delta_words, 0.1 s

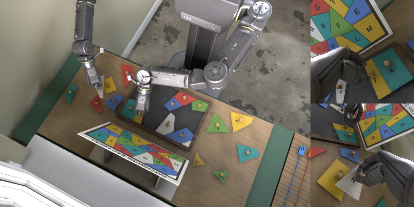R -290 1198 603, -1 100 1, 33 1 -94, 7, tips 13 29 105, 20 48 105, 5 50 105, -8 31 53, -17 33 47. L -88 1214 473, 0 100 -1, 23 1 97, 26, tips 12 -20 105, 20 -59 106, 5 -59 105, -8 -33 54, -18 -33 47. Base. Camera 1280, -1 92 38, 100 1 0

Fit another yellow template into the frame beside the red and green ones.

R right 80 up 1 near 27 cw 5 tipright 1 close 7t501506498i499497499m500496499r500500500l500500500 L right 35 up 12 near 31 tipaway 1 ccw 1 open 1t500500500i500500500m500500500r500500501l500500501 B500500500
